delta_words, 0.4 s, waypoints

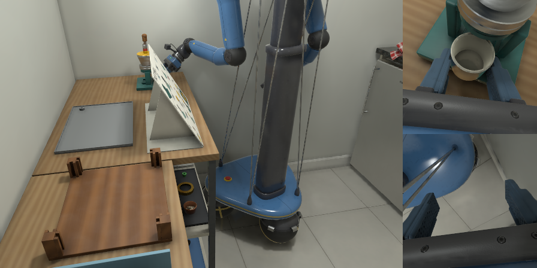R 427 792 1716, -5 100 9, 19 -8 98, 94. L -227 525 1550, -73 61 -31, -39 0 92, 51. Base. Camera 1420, -1 49 87, 100 2 0

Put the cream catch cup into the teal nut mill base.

R right 0 L left 4 down 3 near 2 tipaway 0 open 15 B500500500
